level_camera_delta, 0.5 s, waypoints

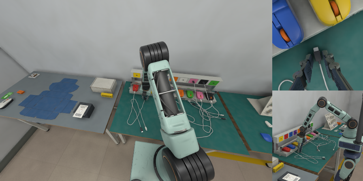R 92 748 542, 6 99 16, 93 0 -37, 27. Base. Camera 771, 0 76 65, 100 0 0

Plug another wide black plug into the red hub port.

R500505500500500500490 B500500500
